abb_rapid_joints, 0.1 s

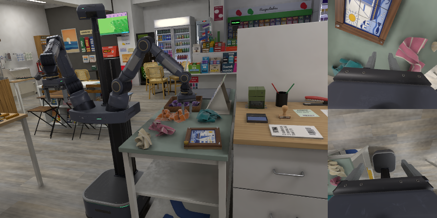R joints -47 35 -18 83 -7 74 34, 447 5 305, 0 0 -100, 0 -100 0, 110. L joints 79 21 -13 92 6 48 -68, 75 654 132, 0 0 -100, 42 -91 0, 35. Torso joints 558. Base. Camera 1423 985 576, -90 -33 -28, -32 95 -8
T_ROB_R: MoveAbsJ [-46.6,35.3,-17.8,82.7,-7.2,73.9,33.6], vmax, fine, tool0;
T_ROB_R: g_MoveTo 110.0;
T_ROB_L: MoveAbsJ [78.7,20.8,-12.7,91.6,6.4,48.0,-68.5], vmax, fine, tool0;
T_ROB_L: g_MoveTo 34.8;
Set_torso [557.6];
Set_base [0.0,0.0,0.0];

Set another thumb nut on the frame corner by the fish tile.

T_ROB_R: MoveAbsJ [-46.7,35.2,-17.8,82.9,-7.2,73.9,33.7], vmax, fine, tool0;
T_ROB_L: MoveAbsJ [78.8,20.8,-12.6,91.6,6.5,48.0,-68.7], vmax, fine, tool0;
Set_base [-12.9,0.0,0.0];
